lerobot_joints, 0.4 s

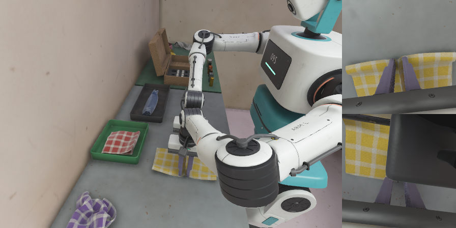R joints 89 2 -114 91 88 -66 2, 380 42 15, 0 0 -100, 100 -4 0, 23. L joints 85 38 -111 112 -104 70 165, 386 150 14, 0 0 -100, 100 -4 0, 18. Torso joints 387. Base. Camera 408 623 624, 7 -81 -58, -99 -12 4
{"right_j1.pos": 88.6, "right_j2.pos": 1.7, "right_j3.pos": -114.0, "right_j4.pos": 91.1, "right_j5.pos": 87.9, "right_j6.pos": -66.0, "right_j7.pos": 2.3, "right_grip.pos": 18, "left_j1.pos": 84.8, "left_j2.pos": 38.1, "left_j3.pos": -110.7, "left_j4.pos": 111.9, "left_j5.pos": -103.5, "left_j6.pos": 69.7, "left_j7.pos": 164.9, "left_grip.pos": 14, "t1.pos": 387.4, "forward.pos": 0.0, "left.pos": 0.0, "turn_left.pos": 0.0}

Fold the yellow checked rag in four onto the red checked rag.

{"right_j1.pos": 88.5, "right_j2.pos": 1.7, "right_j3.pos": -114.0, "right_j4.pos": 91.0, "right_j5.pos": 87.9, "right_j6.pos": -65.9, "right_j7.pos": 2.3, "right_grip.pos": 14, "left_j1.pos": 84.8, "left_j2.pos": 38.0, "left_j3.pos": -110.8, "left_j4.pos": 111.9, "left_j5.pos": -103.6, "left_j6.pos": 69.6, "left_j7.pos": 164.9, "left_grip.pos": 8, "t1.pos": 387.2, "forward.pos": -0.2, "left.pos": 0.0, "turn_left.pos": 0.0}
